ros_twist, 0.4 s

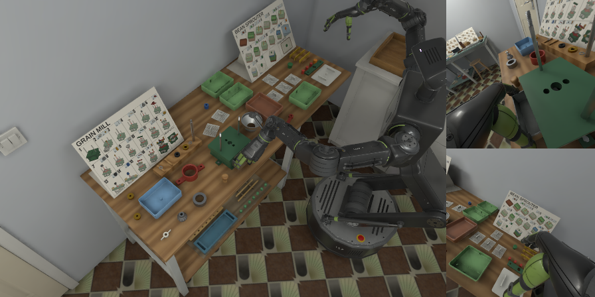R 435 -312 316, 4 25 -97, 98 -18 0, 96, tips 15 -12 123, 21 106 124, 4 106 125, -13 107 122, -28 104 102. L 594 361 46, 24 -5 -97, -25 -97 -1, 96, tips 13 10 123, 24 -104 125, 6 -102 126, -10 -43 56, -22 -42 51. Base. Camera 287 1151 1287, 27 -52 -81, -89 -45 -1

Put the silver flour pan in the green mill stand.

right_twist: {linear: {x: 0.000, y: 0.000, z: 0.000}, angular: {x: 0.00, y: 0.00, z: 0.00}}
right_gripper: {position: 0.096}
right_thumb: {thumb_x: 0.000, thumb_y: 0.000, thumb_z: 0.000}
right_index: {index_x: 0.000, index_y: 0.000, index_z: 0.000}
right_middle: {middle_x: 0.000, middle_y: 0.000, middle_z: 0.000}
right_ring: {ring_x: 0.000, ring_y: 0.000, ring_z: 0.000}
right_little: {little_x: 0.000, little_y: 0.000, little_z: 0.000}
left_twist: {linear: {x: 0.000, y: 0.000, z: 0.000}, angular: {x: 0.00, y: 0.00, z: 0.00}}
left_gripper: {position: 0.096}
left_thumb: {thumb_x: -0.019, thumb_y: 0.148, thumb_z: -0.025}
left_index: {index_x: 0.007, index_y: -0.087, index_z: -0.022}
left_middle: {middle_x: 0.003, middle_y: -0.102, middle_z: -0.010}
left_ring: {ring_x: 0.000, ring_y: 0.000, ring_z: 0.000}
left_little: {little_x: 0.000, little_y: 0.000, little_z: 0.000}
cmd_vel: {linear: {x: 0.000, y: 0.000}, angular: {z: 0.000}}
